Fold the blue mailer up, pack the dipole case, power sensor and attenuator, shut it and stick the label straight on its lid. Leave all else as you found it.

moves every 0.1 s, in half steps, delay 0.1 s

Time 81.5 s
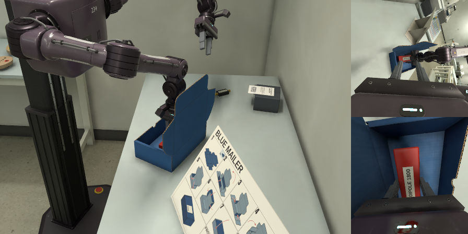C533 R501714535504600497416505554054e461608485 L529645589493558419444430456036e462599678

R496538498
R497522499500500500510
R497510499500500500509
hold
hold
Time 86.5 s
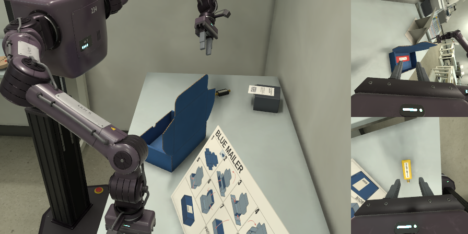C533 R473697398500600500403500523050e414596435 L529645589493558419444430455036e462599679

hold
hold
hold
hold
hold
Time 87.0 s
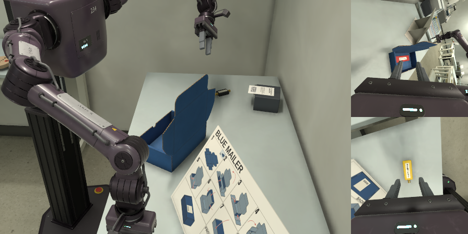C533 R473697398500600500403500523050e415596435 L529645589493558419444430456036e462599678

R498498504
hold
hold
hold
R502534499
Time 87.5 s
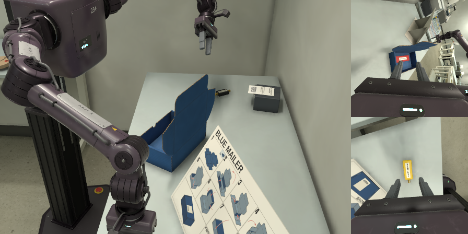C533 R473697398500600499403500523050e414596435 L529645589493558419444430456036e462599679

R505566497
R505576497
R504570500
R500562500
R498552501
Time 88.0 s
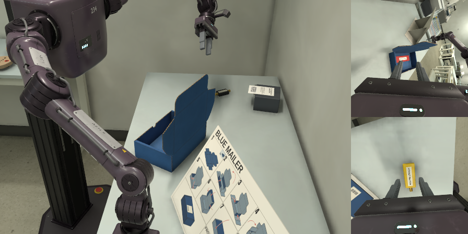C533 R474717398500600500403500523050e423609439 L529645589493558419444430455036e462599678

R497538502
R497524502
R498510501
R497502499
hold
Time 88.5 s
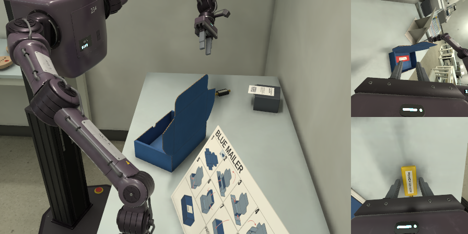C533 R474723398500600500403500523050e425614442 L529645589493558419444430456036e462599679

R497498502500498500460
R497498502500500500460
R497498502500500500460
R497498502500500500460
R498498501500500500464
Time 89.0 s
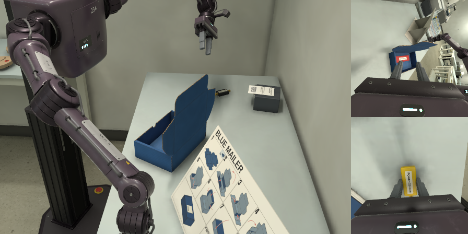C533 R474723398500600500403500522035e425614442 L529645589493558419444430456036e462599679

hold
R497498502
hold
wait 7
R494454501
R493412504500498500500
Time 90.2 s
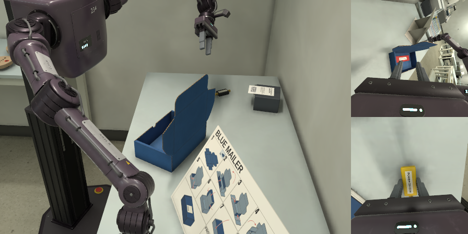C533 R474722398499600500403499522035e424611440 L529645589493558419444430455036e462599679

R482400525502488499500
R468414552502476499500
R453432574500464500500e411458471
R443450592501454502500e412476480
R441458597501448502500
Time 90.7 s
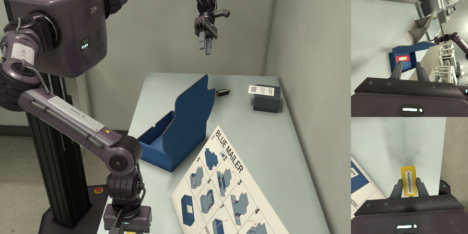C533 R466700410500600499400500500035e400596431 L528645589493558419444430456036e462599679

R441460600501448502500
R440460603503448501500
R442460602502448499500
R447462606500448500500
R454468611501446502500
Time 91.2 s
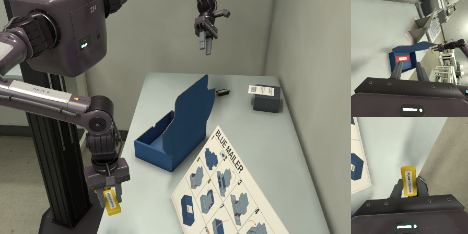C533 R451689438501600499412500452035e380595431 L529645589493558419444430456036e462599678

R470476613501446502500
R486484618501446502500e537482496
R499492624501446502500e575472497
R510496622501448502500e600472501
R512498623501448502500e617478510
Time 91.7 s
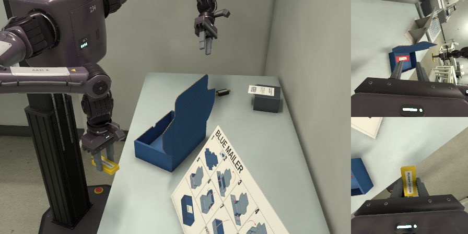C533 R446684471500600499448499415035e393590431 L529645589493558419444430455036e463599678

R515500624503448501500e631480525
R516500621503448501500e636484541
R519500622502448499500e639490557
R528506618502448499500e634498574
R543510612502446499500e622502584
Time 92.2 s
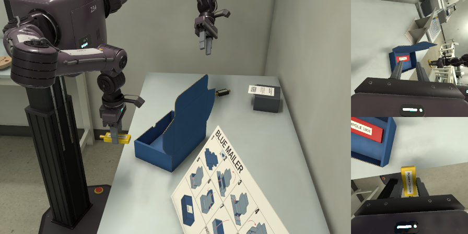C533 R452684504500600499496499400035e431587444 L529645589493558419444430456036e462598678

R558514603500446500500e606508588
R569518594500446500500e588510590
R575522588502446499500e572510594
R579524583502448499500e561508594
R582524579502448499500
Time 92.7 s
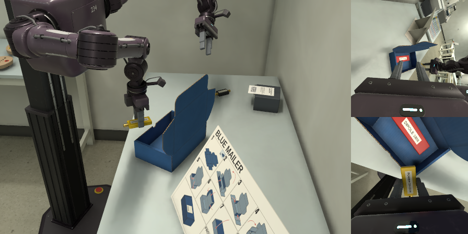C533 R471690532499600499546500411035e455589471 L529645589493558419444430456036e462599678

R583524581502448499500
R585524580501448497500
R579524574501450497500e526520599
R554516552502468499500e514522571
R527506526502486499500
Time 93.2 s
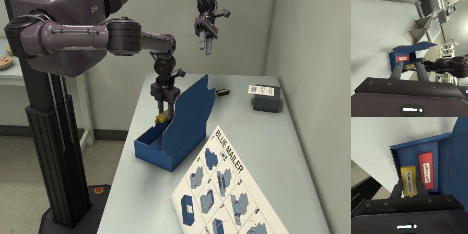C533 R493697554499600500582500443035e463594496 L529645589493558419444430456036e462599678

R510500506
hold
hold
hold
hold
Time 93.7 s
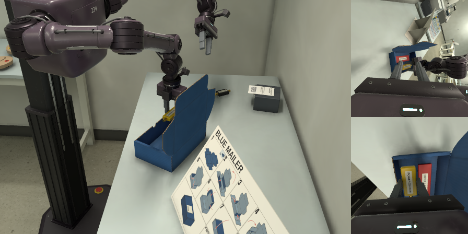C533 R496697556500600500584500446035e464594497 L529645589493558419444430456036e462599678

hold
R498498497
hold
R498498497
hold
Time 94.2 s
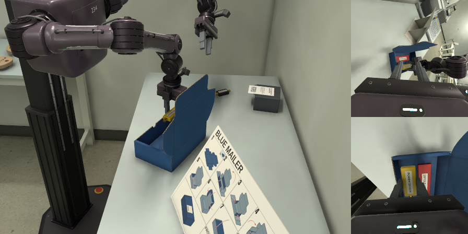C533 R496698556500600500584500446035e464594497 L529645589493558419444430456036e462599678

hold
R497530499
R497562499
R497572499
R499568498499500498500e500556519
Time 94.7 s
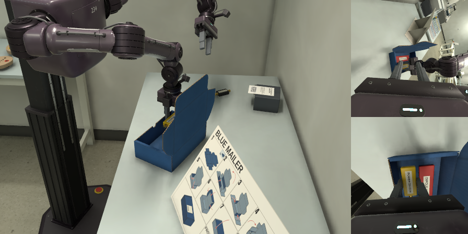C533 R496709556500600500584500446035e464601500 L529645589493558419444430456036e462599678

R497562499e494562510
R496552498e493556509
R496536498e493540509
R497522499500500500510e494526510
R497510499e497514506
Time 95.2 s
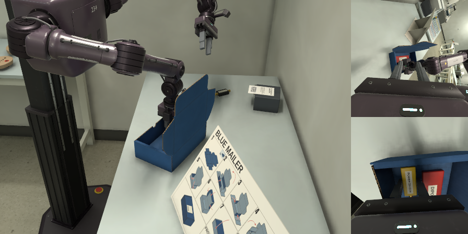C533 R496722555500600500584500446035e462614502 L529645589493558419444430456036e462598678

hold
hold
hold
hold
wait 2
R497456499e500492484 L517534532517482509503
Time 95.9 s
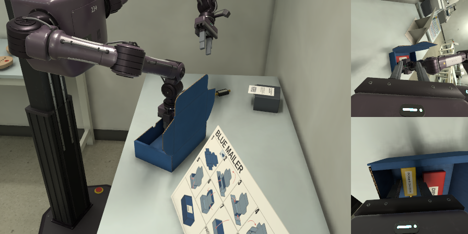C533 R496722555500600500584500446045e462614502 L529645589493558419444430456036e462599678

R494412497502500499500e504474467 L535568567532462516504
R483402482506506499500 L541578580539456519500
R467408468511512498500 L541578580539458519507
R450422446518520499500 L540578579539458519500
R435434429524526497500 L539578582541456518500
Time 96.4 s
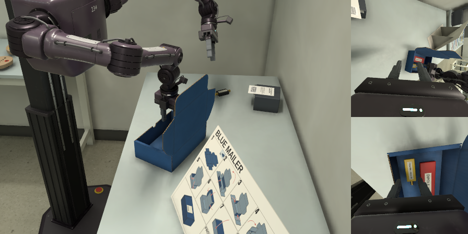C533 R491701551502600506580502441045e459605480 L539664608507580440475443422043e465598677

R430440421526528496500 L536576581541456518500
R429440419527528498500 L535576582539456519500
R435442418527528498500 L536574584539456519500
R444442413528528497500 L535572582541456518500
R454444406528528497500 L532570578541458518500e576502443
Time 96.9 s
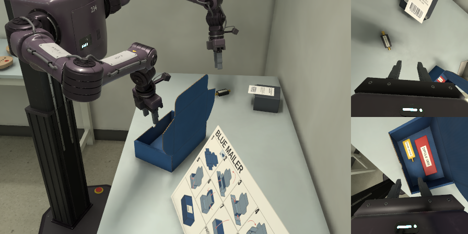C533 R474684529510595529562517424045e428603442 L550685631508597477521476405043e478599669

R461446400527528498500 L527564573538460517500
R467448397527528498500 L521538551525474511500
R471448396528528497500 L510520524
R477446395528528497500 L501506509
R483444394526528496500
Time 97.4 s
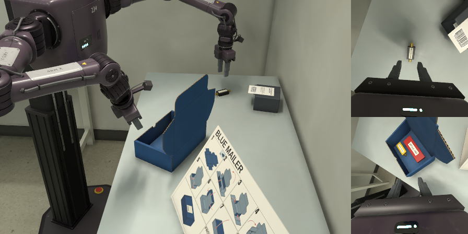C533 R465669501523584549541537417045e380600431 L556698645500600500544500410043e489600660

R495446394526530496500
R509446393528530497500
R519446391528528497500
R525446392528528497500
R527446393528530497500
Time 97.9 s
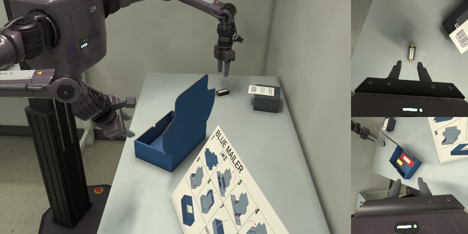C533 R467654471541569560519558421045e361598436 L556698644500600500544500410043e489600659

R526448399526528496500
R517464430517518497500
R507482465506508499500
R503492489
hold
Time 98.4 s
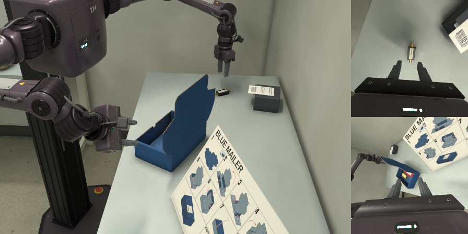C533 R472644451553558562507570429045e361598436 L556697644500600500544500410043e489600659

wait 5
R498500501
hold
hold
hold
L502532499
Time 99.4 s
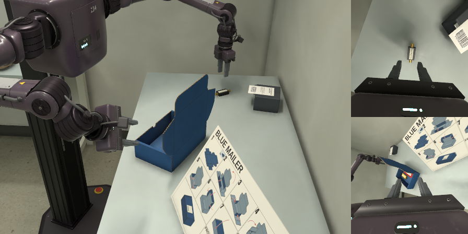C533 R472644452553558562508569428045e361598436 L556698644500600500544500410043e489600659

L505566497
L505578497500502500500
L505572497
L499562498
L497550499
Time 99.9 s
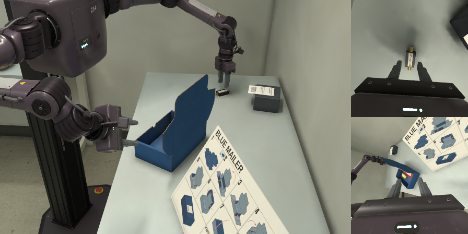C533 R472645452553558562507569428045e361598436 L558715643500600500543500410043e494609652

L497536502
L498524501
L498512501
hold
hold
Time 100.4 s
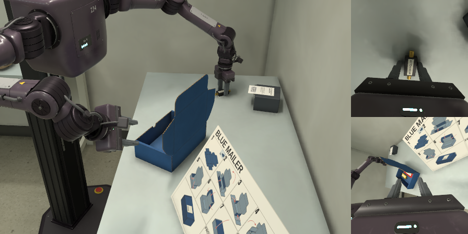C533 R472644452553558562508569428045e361598436 L557723644500600500543500410043e495612649

L499496498500500500460
L499498498500500500460
L497498499500502500460
hold
hold
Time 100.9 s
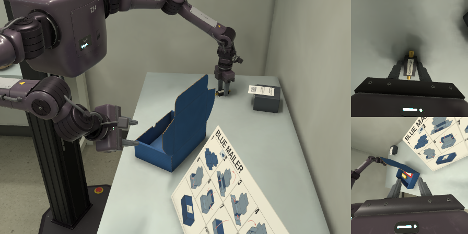C533 R472644452553558562508569428045e361598436 L558723643500600500542500409037e495612649

L498498501500500500468
hold
hold
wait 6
L498454501
L496412498
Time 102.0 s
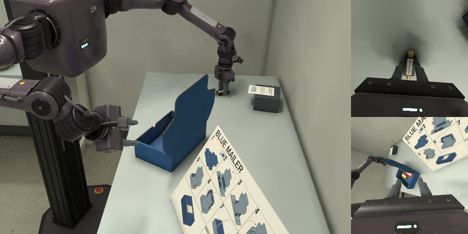C533 R472645452553558562507569428045e361598436 L558719643500600500542500409031e494610651

L487396487500510500500
L474400471500522500500
L462408451500538500500e479456531
L453416433500550500500
L449418426501556502500
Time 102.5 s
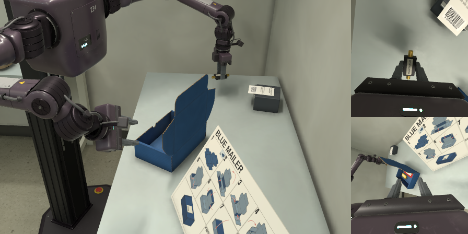C533 R472644452553558562508569428045e361597436 L550693633501600500516500401031e487598662

L446420425501556502500
L445422423500556500500e496472500
L443426420498558501500e501458495
L440436415499560503500e511456484
L435450410501560502500e518458475
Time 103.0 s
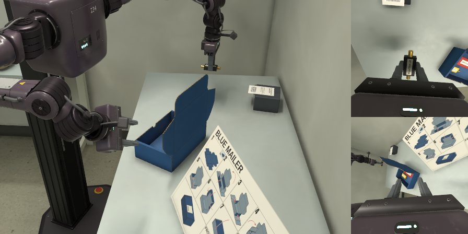C533 R472644452553558562508569428045e361598436 L535673611501600500461500408031e485589663

L432468405501558502500e525462467
L430482402501558502500e531468458
L430494402498558501500e533468450
L432498401498556501500e539474440
L432502401498556501500e542480429
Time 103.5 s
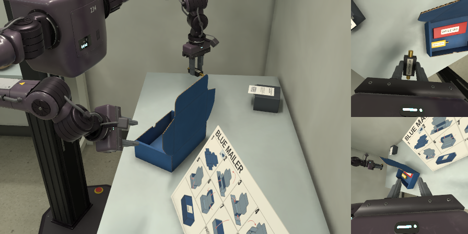C533 R472644451553558562508570429045e361598436 L517668584501600500418501442031e493580651

L429508400498558501500e542480417
L431518404498558501500
L433530407500558500500
L435546410500560500500
L438556416498560501500
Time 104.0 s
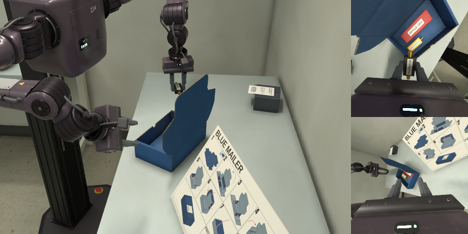C533 R472645451553558562508570429045e361598436 L498676557501600501400501496031e504578624

L443562420498558501500
L444566421498556501500
L444568421498556501500
L447564427497554499500
L463544450499536498500
